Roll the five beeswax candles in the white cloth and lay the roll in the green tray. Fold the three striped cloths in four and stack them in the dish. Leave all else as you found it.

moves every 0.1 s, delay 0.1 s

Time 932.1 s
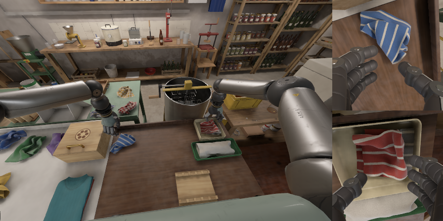C547 R586660383510599501599490509061t500460645i523539647m500538647r477538647e598551319 L421646349500600499522501597030t500525645i523477647m500477647r477477647e385547292

R489491498500501506500
R492492498500500505500
R493494499500500504500
R495496499
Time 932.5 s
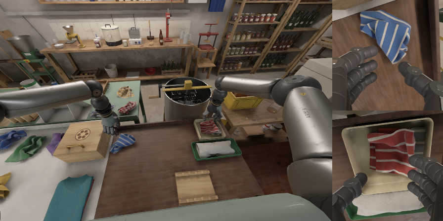C547 R581657383502600501600498509061t500460645i523539647m500538647r477538647e600550318 L421646349500600499523501597030t500525645i523477647m500477647r477477647e385547292

hold
hold
hold
R500499498500500501500
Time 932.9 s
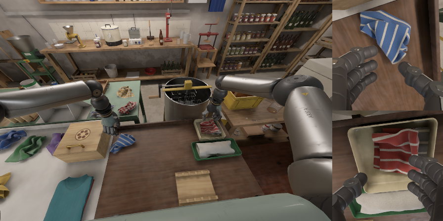C547 R580656383501600500600499508061t500460645i523539647m500538647r477538647e600550318 L421646349500600499522501597030t500525645i523477647m500477647r477477647e385547292

Rt500502500i500498500m500498500r500498500 Lt500501500i500498500m500498500r500498500
R498498496499502501500t500505500i500495500m500495500r500495500 L499501500500501501500t500503500i500497500m500497500r500497500
R496497494498505501500t500509500i500491500 L498502501
R493495492496508503500t500505500i500495500m500495500r500495500 L498503502500501502500
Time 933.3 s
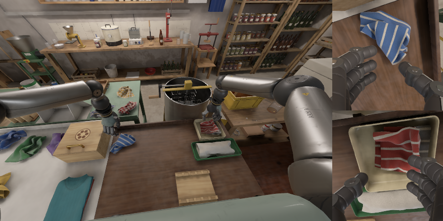C547 R579656382499600499600501505054t500463645i523535647m500535647r477535647e600550318 L421647350499600499523501597034t500527645i523475647m500475647r477475647e385548292

R490494489495510504500t500505500i500495500m500494500r500495500 L498504503499502502500
R488494486494512505500t500505500i500496500r500494500 L497506504499502503500
R487493484494514506500t500504499i500497499m500498499r500498499 L496507505499502503500
R487492485494514506500t500501500i500498500m500498500r500498500 L497507505499502503500
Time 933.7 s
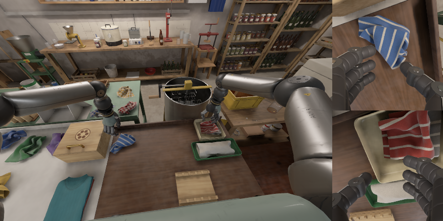C547 R574653376491599491599508486043t500469645i523530647m500529647r477529647e602551317 L420650352495600497526504596036t500528645i523474647m500474647r477474647e389549295

R486493484493514505500t500502500i500499500m500498500r500498500 L496507505499502504500
R486493483492514506500t500505499i500497499m500496499r500496499 L496507505499503504500
R486493484493514506500t500501500i500499500m500499500r500499500 L496507505499502503500
R486492484493515506500 L496507505499502503500
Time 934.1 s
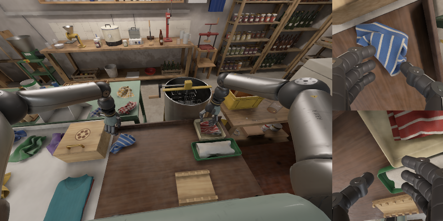C547 R568650370480597484592514464038t500472644i523528646m500527646r477527646e605552315 L418653355490599496529507595036t500528645i523474647m500474647r477474647e394550299

R486492484493514506500 L497507505499502504500
R486493484493514506500 L497507504499502504500
R486493484493514506500 L497507504499502503500
R485493483493514506500 L496508504499503503500
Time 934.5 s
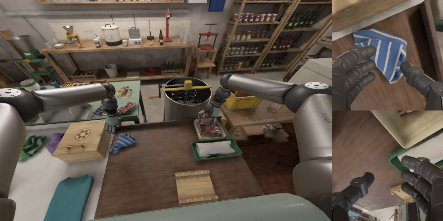C547 R562647363467592479581516444040t500471645i523528647m500528647r477528647e610554312 L416657357485599494532511594036t500528645i523474647m500474647r477474647e399552302

R485494482493514507500t500501500i500498500m500498500r500498500 L496509504499502503500
R483496481493513508500t500505500i500495500m500495500r500495500 L497508503499502503500
R482497480492512509500m500495500 L498507502
R480498479492511510500i500495500m500495500r500495500 L498507501500501502500
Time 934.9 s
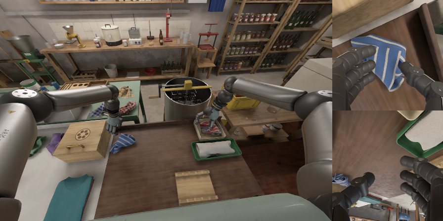C547 R554645356453585477566517427033t500474645i523525647m500524647r477524647e617558307 L415661359481598493534513593036t500528645i523474647m500474647r477474647e404555305

R479499478492510511500t500501500i500499500m500499500r500499500 L498507501500501502500
R478500478492509511500t500505499i500497499m500497499r500497499 L498506501499501502500
R478501477492509512500t500502500i500498500m500499500r500498500 L498506500499501502500
R478501477492510512500t500504499m500497499r500498499 L498507500499501502500
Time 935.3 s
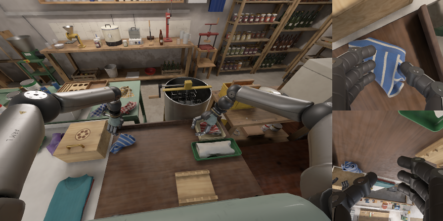C547 R545645346436573475552516416027t500477644i523522646m500522646r477522646e623564300 L414664360477597492535516592036t500528645i523474647m500474647r477474647e407557307

R478501477492510512500t500500501i500500501m500499500r500500501 L499507500499501502500
R478501477492509511500t500502500i500499500m500499500r500499500 L499507499
R478501477492509511500t500499501m500501501r500500501 L498507499500501502500
R477500477492510512500 L498507500499501502500
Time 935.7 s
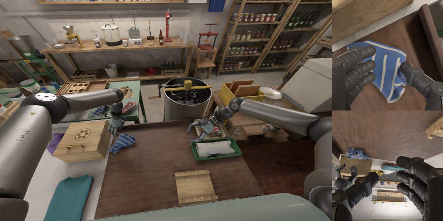C547 R535646336422558477537513408025t500478645i523521647m500521646r477521647e628571292 L413667361475596491536518592036t500528645i523474647m500474647r477474647e411560308

R478500477492510512500 L499507500499501501500
R478501476492509512500 L498508499499501502500
R478501477493509511500 L498507500
R480501479493509510500 L499506500500501501500
